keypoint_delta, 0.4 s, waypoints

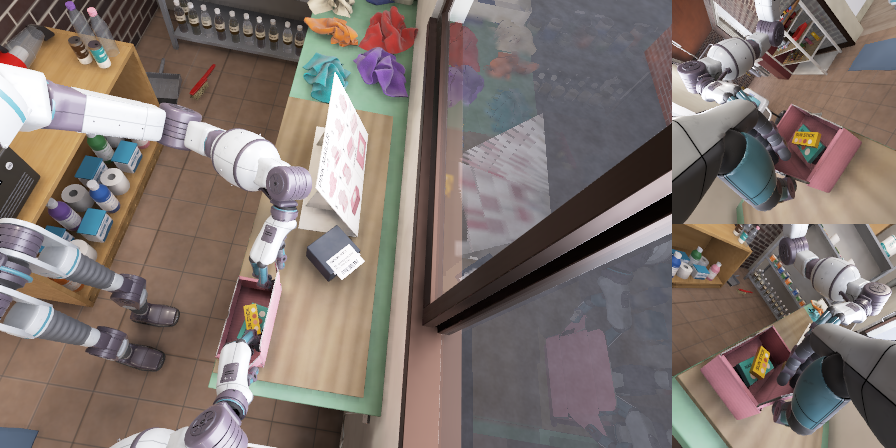R -95 977 101, 29 94 17, -14 -13 98, 26, tips 21 37 151, 30 79 152, 6 88 154. L -57 975 328, 20 94 -26, 49 13 86, 27, tips 21 -37 152, 30 -81 153, 6 -87 154. Base. Camera 1949, 10 90 43, 99 -11 0

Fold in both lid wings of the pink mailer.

R485502519500499489527498479t501499501i500501501m500496499 L480502488507500520531496502t500504501i500496501m499502500 B500500500
